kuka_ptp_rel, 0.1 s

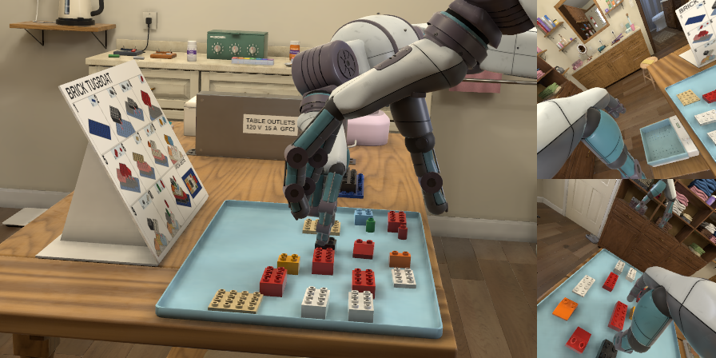R joints 130 23 -95 94 113 -53 -33, 699 149 68, -1 1 -100, -11 99 1, 46, tips 21 13 153, 22 104 154, 9 54 92. L joints 104 98 -50 123 76 -78 46, 582 543 215, 0 0 -100, -94 -33 0, 119, tips 22 14 152, 30 -130 154, 6 -130 154. Torso joints 282. Base. Camera 458 1436 438, 24 -94 -23, -97 -26 4

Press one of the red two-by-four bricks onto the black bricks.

R: PTP_REL {A1 -0.41, A2 -0.46, A3 0.20, A4 -0.39, A5 0.13, A6 -0.06, A7 -0.96}
R: GRIP(46.3)
